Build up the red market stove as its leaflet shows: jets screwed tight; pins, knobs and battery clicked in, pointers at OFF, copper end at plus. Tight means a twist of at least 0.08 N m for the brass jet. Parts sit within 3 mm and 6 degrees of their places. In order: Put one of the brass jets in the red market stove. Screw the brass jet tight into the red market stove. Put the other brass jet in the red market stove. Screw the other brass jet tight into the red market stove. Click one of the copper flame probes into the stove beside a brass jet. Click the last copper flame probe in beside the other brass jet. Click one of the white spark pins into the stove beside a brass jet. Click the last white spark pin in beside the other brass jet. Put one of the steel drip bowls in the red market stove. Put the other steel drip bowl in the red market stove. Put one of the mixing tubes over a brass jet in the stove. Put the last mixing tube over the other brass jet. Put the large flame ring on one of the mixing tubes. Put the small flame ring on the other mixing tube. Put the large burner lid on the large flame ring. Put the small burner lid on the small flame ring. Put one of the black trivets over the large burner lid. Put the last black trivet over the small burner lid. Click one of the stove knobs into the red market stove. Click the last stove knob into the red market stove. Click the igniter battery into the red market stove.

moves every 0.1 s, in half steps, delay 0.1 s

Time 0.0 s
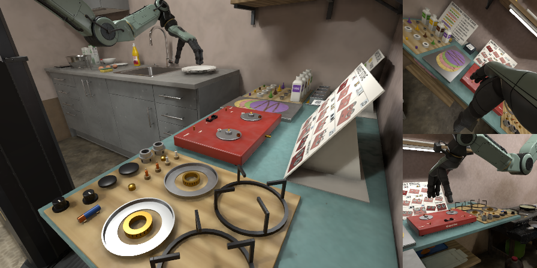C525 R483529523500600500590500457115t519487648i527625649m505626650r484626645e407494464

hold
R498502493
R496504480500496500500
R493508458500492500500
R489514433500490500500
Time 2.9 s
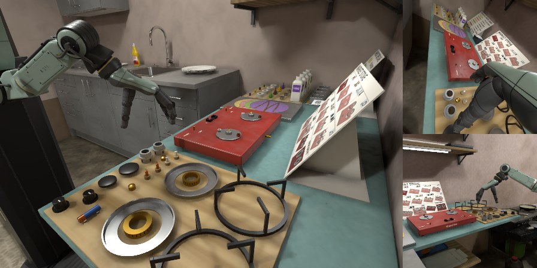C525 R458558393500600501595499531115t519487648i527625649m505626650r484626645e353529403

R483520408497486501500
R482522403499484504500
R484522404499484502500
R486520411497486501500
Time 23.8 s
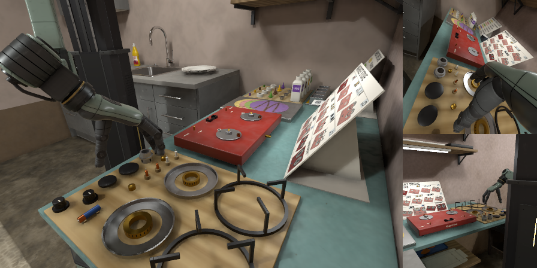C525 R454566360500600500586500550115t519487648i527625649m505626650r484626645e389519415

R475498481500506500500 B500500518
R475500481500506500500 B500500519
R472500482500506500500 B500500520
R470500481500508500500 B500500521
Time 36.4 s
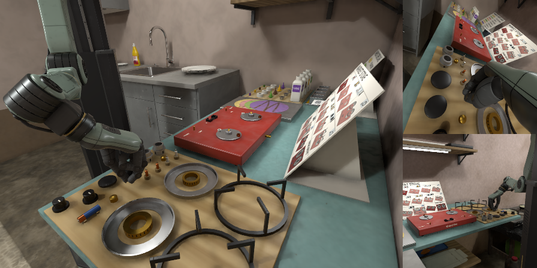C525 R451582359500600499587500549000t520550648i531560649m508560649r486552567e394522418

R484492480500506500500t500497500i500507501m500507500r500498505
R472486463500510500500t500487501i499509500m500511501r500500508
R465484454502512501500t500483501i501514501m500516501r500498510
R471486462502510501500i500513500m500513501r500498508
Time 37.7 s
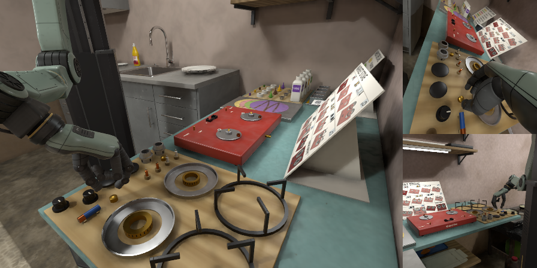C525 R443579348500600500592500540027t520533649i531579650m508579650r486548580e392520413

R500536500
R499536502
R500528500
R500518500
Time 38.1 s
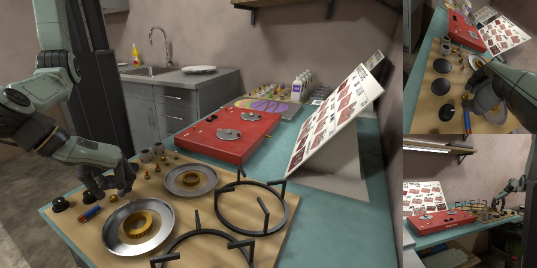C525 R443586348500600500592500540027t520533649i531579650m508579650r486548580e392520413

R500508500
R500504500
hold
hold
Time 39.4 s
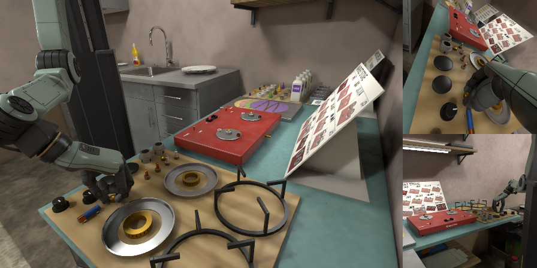C525 R443588348500600500592500540012t519540649i531572650m508570650r486548580e392520412

Rt500507499i500498499m500496499r500500499
Rt501511498i499497499m500494499r500500497
Rr500500496
Rt501511497i499496499m500495498
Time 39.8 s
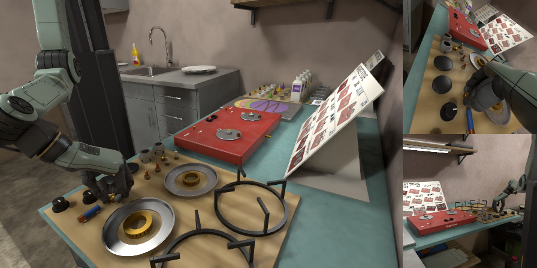C525 R443588348500600500592500540010t519541649i531571650m508569651r486548578e392520412

R500500500t501510497i499495498r500500497
R500496500t501511497m500494497r500500497
R500490500r500500497
R500480500t501509498i499496499m500495498r500501497
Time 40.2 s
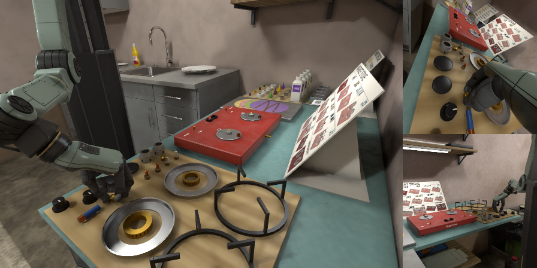C525 R443588348500600500592500540009t520541649i531571650m508569650r486548574e392520413

R500474500m500496498r500501497
R500474500r500501497
R500482500t500509497r500501497
R500490500
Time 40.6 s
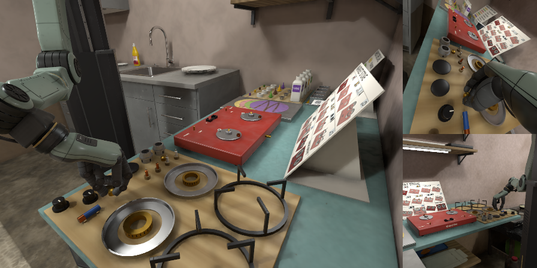C525 R443582348500600500592500540010t520541649i531571650m509569650r486549570e392520413

hold
Rr500501499
hold
hold
R506496506
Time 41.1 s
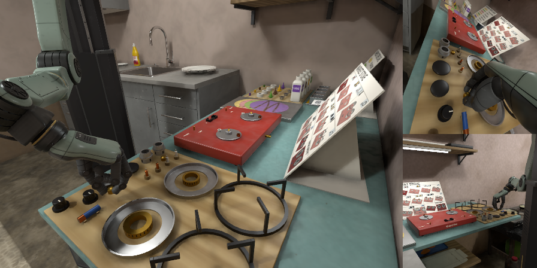C525 R443582348500600500592500540010t520541649i531571650m509569650r486551568e392520413

R516492516500498500500
R528484529500496500500
R541478541500494500500
R556474557500490500500
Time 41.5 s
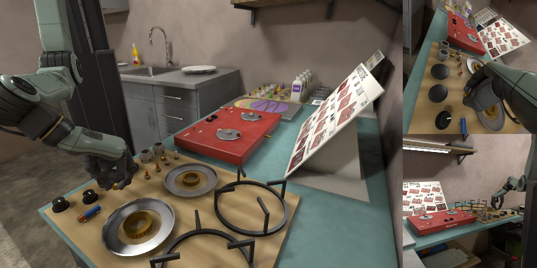C525 R447580351500600500591500541010t520541649i531571650m509569650r486551568e393521415

R565474569500488500500
R572476573500488500500
R573482576502488501500t500510497i499495498m499495498r500501500
R574486574503488499500t500511497
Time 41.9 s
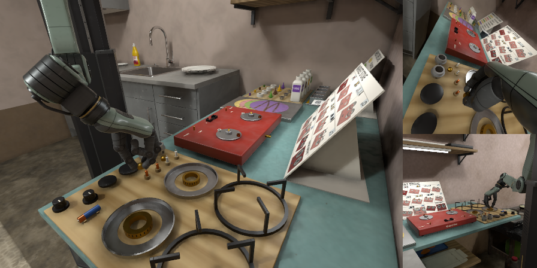C525 R460574366499600499588501548010t520541649i531571650m509569650r486551568e396523422

R574488574501488498500t500512497i499494498
R574488574501488498500r500500499
R573486576501488498500
R573486576501488498500
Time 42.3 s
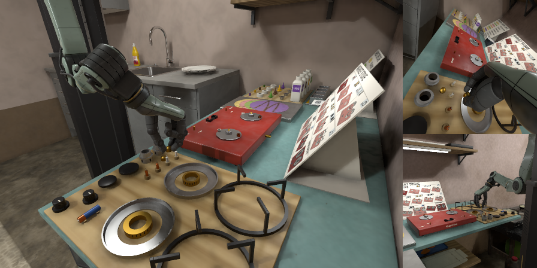C525 R477571382499600499583501556009t520541649i531571650m508569650r486552568e401523427

R573488576503488499500
R574488574503488499500
R574486574501488498500
R574488574501488498500
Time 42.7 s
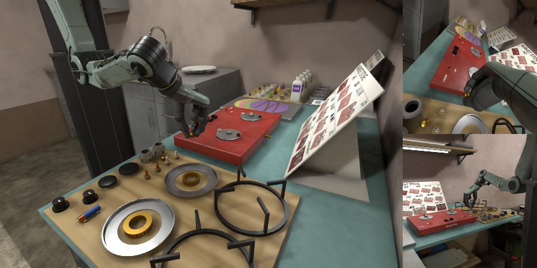C525 R493569399499600500577501564009t520541649i531571650m508569650r486552567e408522430

R574490574503488499500
R576490575501490498500
R576492575501490498500
R573494576501488498500
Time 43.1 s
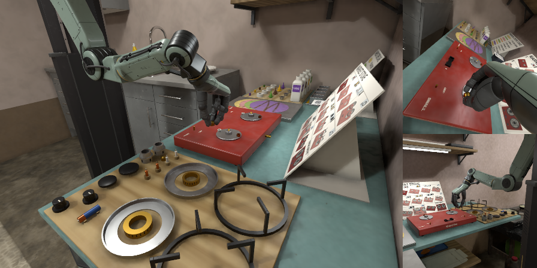C525 R510566415499600499571501570009t520542649i531571650m508569650r486552567e418519432

R573492576501488496500
R576492575501488496500
R576492575503488499500
R576492575503488499500
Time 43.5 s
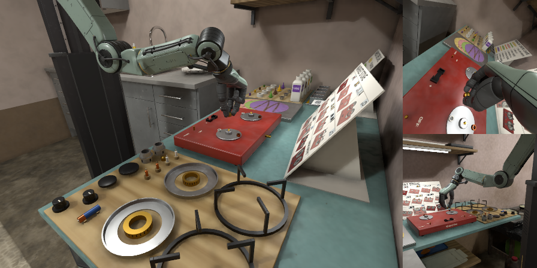C525 R524565430499600499565501576009t520542649i531571650m508569650r486552567e430514435

R576492575501488498500
R570494568501488498500
R563496562501490498500
R548508546501494498500
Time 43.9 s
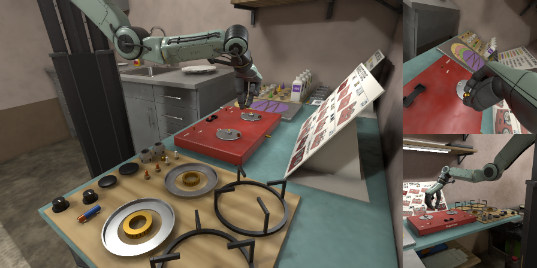C525 R542564448499600500557501582009t520542649i531571650m508569650r486552567e446503439

R532522530501496496500
R517528512501498496500
R506522502
R501512498
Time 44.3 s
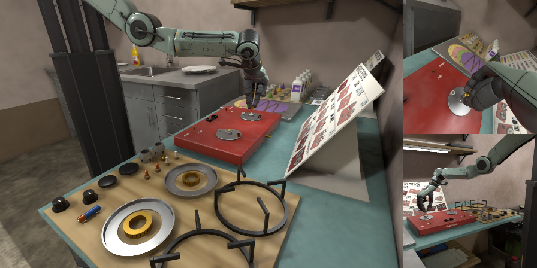C525 R550568456499600500554500584009t520542649i531571650m508569650r486552567e455495441

Rt499509497i499495498
Rt499508498i499496499m500496499
R498500499r500500501
hold
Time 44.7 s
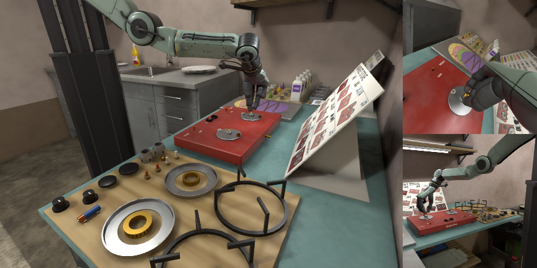C525 R550569456500600500554500584009t519541649i531570650m508569650r486552567e455495441

hold
hold
R500504500
R502506501
R502508501
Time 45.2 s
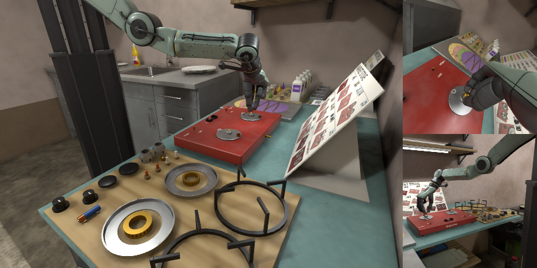C525 R550570456500600500554500584009t519541649i531570650m508569651r486552568e455495441

R500508500
R500508500
R498510499
Rt501510497m500495498
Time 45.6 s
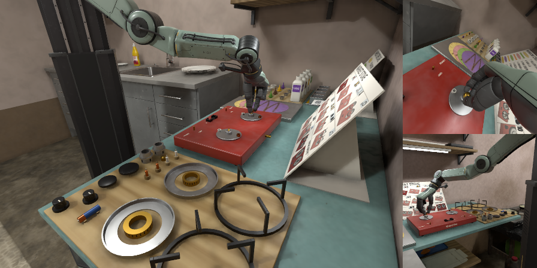C525 R550571456500600500554500584009t519541649i531571650m508569651r486552568e456494441

Rt501511496i499495498
hold
Ri499494498r500500499
R498508499m500494497
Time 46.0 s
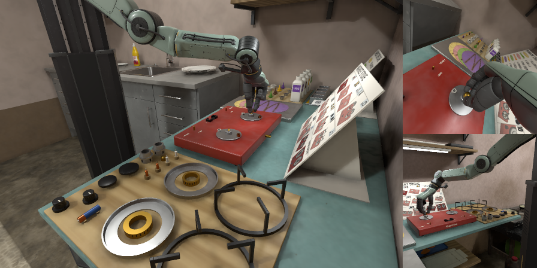C525 R550571456500600500554499584009t519542648i531571650m508569651r486552568e456494441

Rt501511497
hold
hold
R497500501500514500500
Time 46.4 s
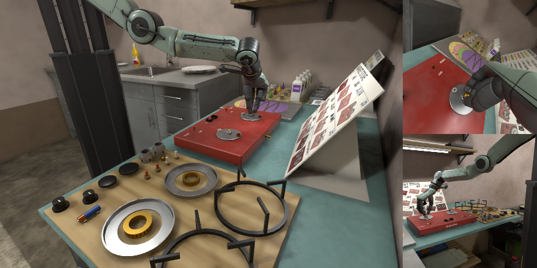C525 R550572456500600500554500584009t519541648i531570650m508569650r486552567e456493441

R497500501500530500500
R497500501500542500500
R497500501500548500500
R497500501500550500500
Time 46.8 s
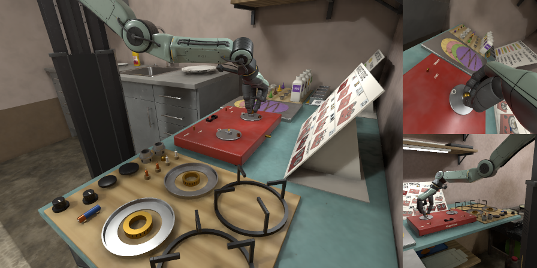C525 R550572456500600500569500572009t519541649i531570650m508569650r486552567e449501443

R499500502500552500500
R499500502498550499500
R499500502498548499500
R499500504500548500500
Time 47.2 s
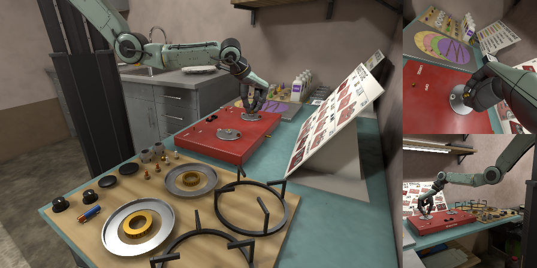C525 R550572456500600500589500546009t518541649i531570650m508569650r486552567e439510448

R499500502500546500500
R499500502498540499500
R499500502498534499500t502508498i499496499m500495498
R499500502498520499500t501503499i500499499m500498499
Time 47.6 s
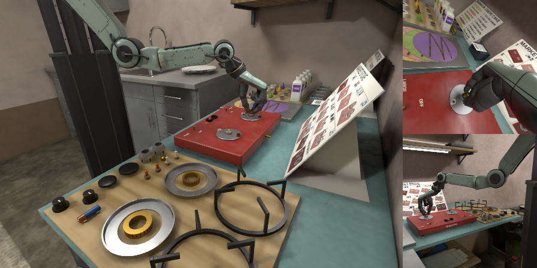C525 R550572456500600500600500509009t518541648i531570650m508569650r486552567e435513452

Rt500499500i500501500m500501500
hold
Rt500499500i500501500m500501500
Rt500499500i500501500m500501500
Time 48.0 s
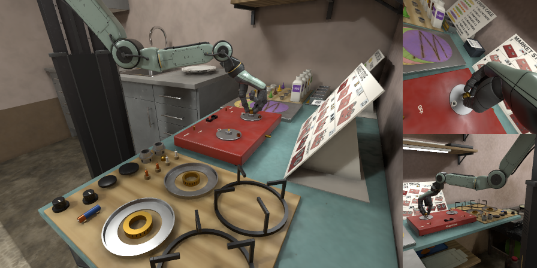C525 R550572456500600500600500500013t518539649i531572650m508571651r486552567e434514453

Rt500497500i500503500m500503500
Rt501493500i500507500m500509499r500499504
Rt501492500i500509500m500512499r500499506
R500500500t501495500i500506500m500508499r500499506
Rm500503500r500499507
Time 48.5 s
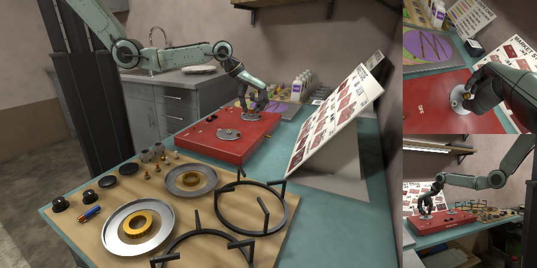C525 R550572456500600500600500501028t519533649i531579650m508581650r486551571e434514453

Rm500499500r500499506
R500500500500498500500r500498505
R500500500502484501500r500499503
R498500499502470501500
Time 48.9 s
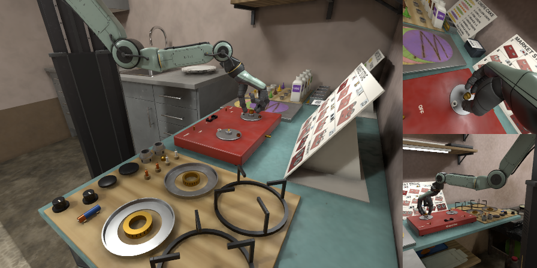C525 R550572457500600500600500503030t519532649i531580650m508581650r486549578e434514453

R499500497500458500500
R501500498501450498500
R503498499501448498500
R501498498502448501500
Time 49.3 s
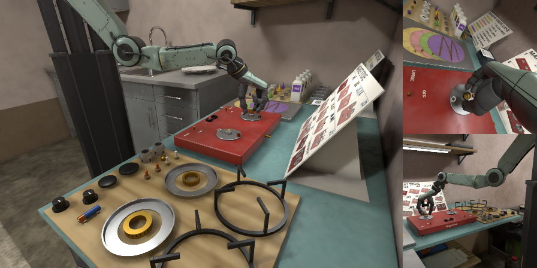C525 R550573456500600500594500535030t519532649i531580650m508581650r486549579e437512449

R501498498502452501500
R500498500502460501500
R498500499500476500500
hold
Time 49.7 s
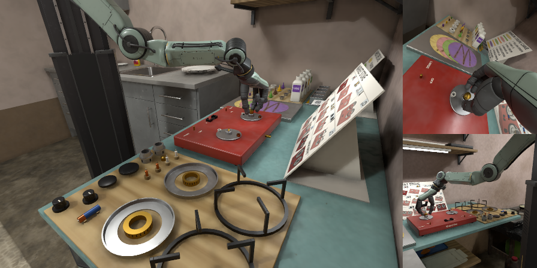C525 R550572456500600500577500564030t519532649i531580650m508581650r486549579e445505445

hold
R500498500
hold
hold
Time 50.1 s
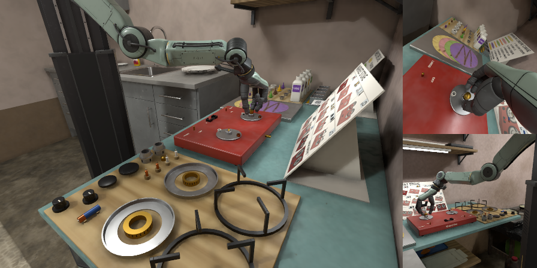C525 R550572456500600500576500565030t519532649i531580650m508581650r486549579e445505445

R511504512
R519508524
R516506522
R506500515500500500500
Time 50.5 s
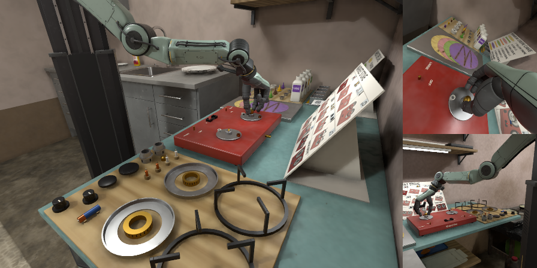C525 R552573459500600500576500565035t519527649i531580650m508581650r486549579e448502446

R502500511t501507499
R504500512t502509499
R506500513t502511498
R508498513t501513498
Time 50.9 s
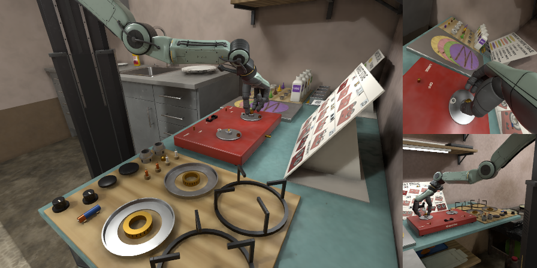C525 R552574460500600500576501565037t519524650i531580650m508581650r486549579e449502446

R511498512t500514498
R514496509t498514498
R515496505t496512497
R515498501t495507498
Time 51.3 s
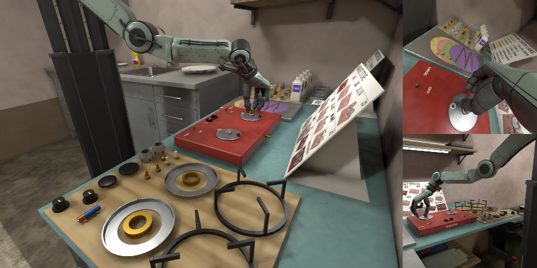C525 R554574464500600500576500565025t523536648i531580650m508581650r486549579e450501448

R511500499t496501499
R508500501t498496501
R509498499t499493502
R510498497t500492502
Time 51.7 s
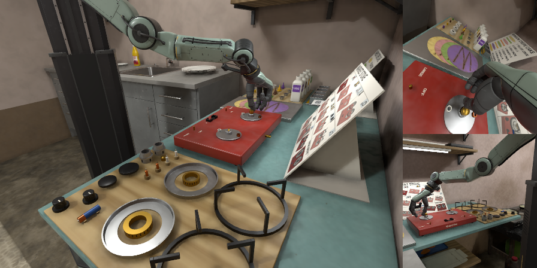C525 R557574464500600500576500565023t519539647i531580650m508581650r486549579e453498448

R508500494t500493501
R507500492t499493501
R506500489t498493501
R504502489t498493501
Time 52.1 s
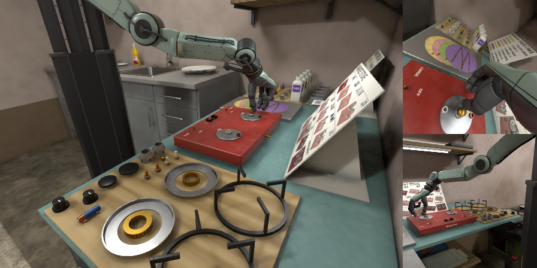C525 R559573463500600500576500565027t521535648i531580650m508581650r486549579e456495447

R502502488t498492501
R500502487t497492501
R496502486t497491501
R494502485
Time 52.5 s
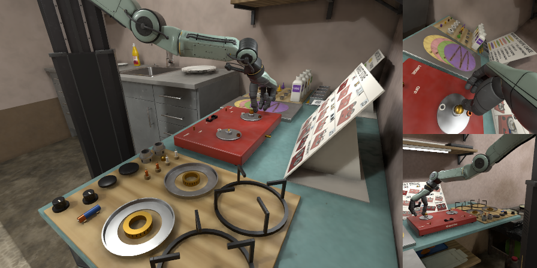C525 R560573461500600500576500565027t520534648i531580650m508581650r486549579e457493446

R492502487t499491501
R491502490
R490502492t501494501
R489502494t502497501
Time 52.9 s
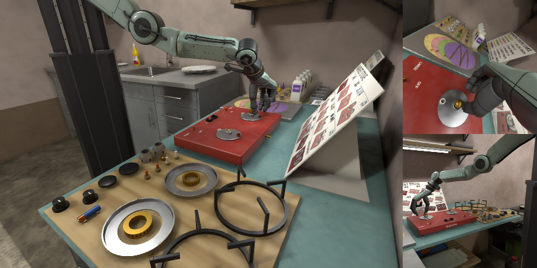C525 R559573458500600500576500565034t516527649i531580650m508581650r486549579e456494445

R489500496t503499501
R489500496t504502500
R490500499t504503500
R489500501t504504500
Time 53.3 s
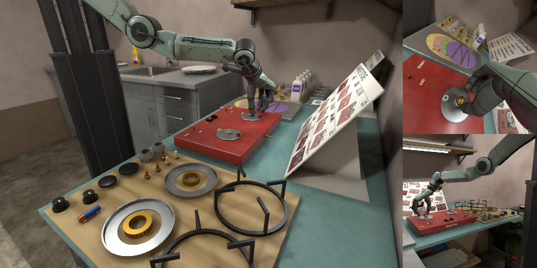C525 R556574457500600500576500565036t518526649i531580650m508581650r486549579e454497444

R490500503t504505500
R490498505t504505500
R491498508t504506499
R490500509t504506499
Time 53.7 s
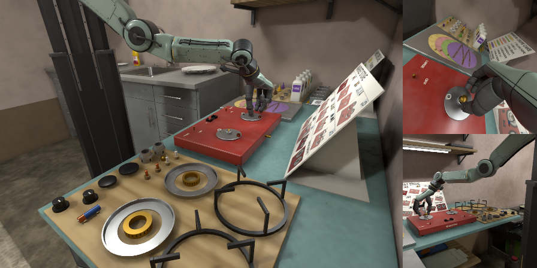C525 R554574457500600500576500565034t518527650i531580650m508581650r486549579e451499445

R492500510t505507499
R495498513t505508499
R499498515
R501498515t504509498
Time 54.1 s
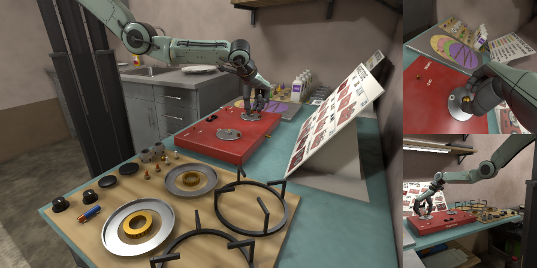C525 R553574459500600500576500565034t520527650i531580650m508581650r486549579e449502445

R504496514t502511498
R506496513
R509496511t498511498
R509496510t497510498
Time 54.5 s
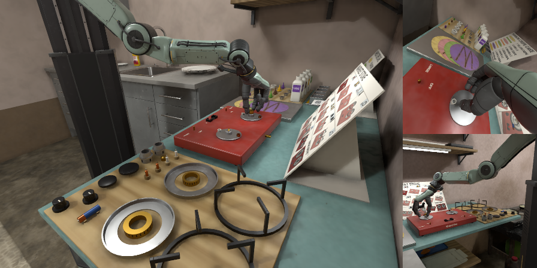C525 R552574461500600500576500565030t525531649i531580650m508581650r486549579e449502447

R512498508t495508498
R513498506t494505498
R511498504t494500499
R512498502t494497500
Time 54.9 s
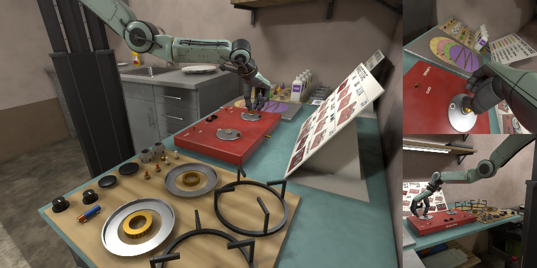C525 R554574463500600500576500565021t522540647i531580650m508581650r486549579e450500448

R510500501t495495501
R509500499t496494501
R510500497t497493502
R510500495t497492502
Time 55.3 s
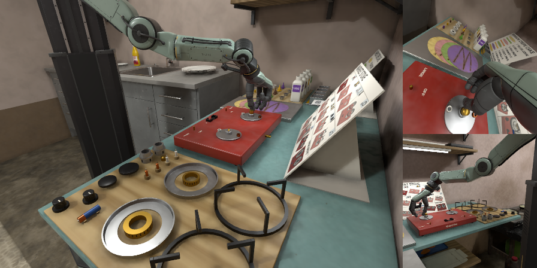C525 R557573464500600500576500565024t519538647i531580650m508581650r486549579e453498448

R509502492t498492502
R508500490t498492501
R506500489
R504502489t498492501
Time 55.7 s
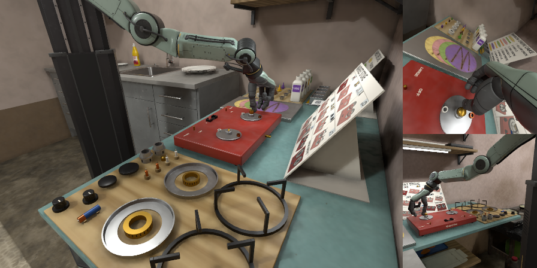C525 R559573463500600500576500565027t519535648i531580650m508581650r486549579e456495447

R502502488
R500502487t498492501
R496502486t499492501
R494502487t499492501
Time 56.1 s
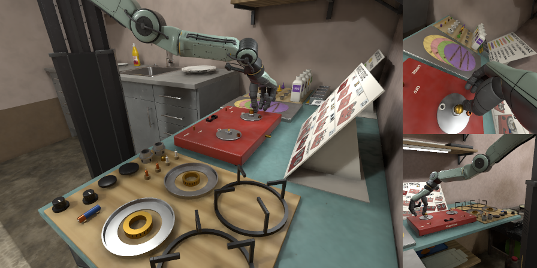C525 R560573461500600500576500565029t517533648i531580650m508581650r486549579e457493446

R493502489t501492501
R491502490
R490502492t503495501
R489502494t504498501
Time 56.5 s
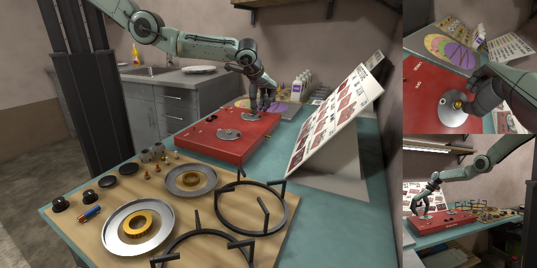C525 R558573458500600500576500565035t516527649i531580650m508581650r486549579e456494445

R491500495t504500500
R489500496t504502500
R490498499t504503500
R489500501t505503500
